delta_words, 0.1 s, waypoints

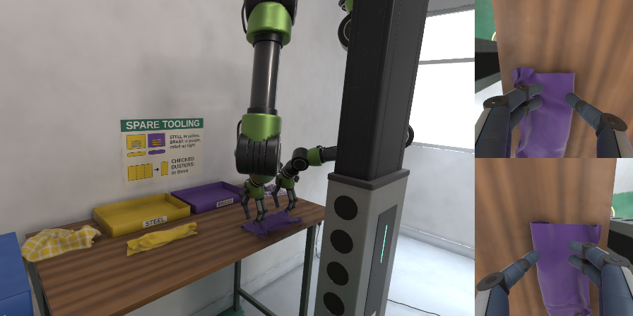R 216 452 1158, 0 100 -1, 67 0 -75, 42, tips 0 -30 146, 12 29 146, -12 29 147. L 78 454 1029, 1 100 0, -67 1 75, 33, tips 0 25 145, 12 -24 147, -12 -25 147. Base. Camera 1344, 1 21 98, 100 -4 0

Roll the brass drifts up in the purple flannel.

R left 7 down 5 away 9 tipaway 0 open 1t500500500i500500500m500500500 L left 7 down 5 away 7 tipaway 0t500500500i500500500m500500500 B500500500
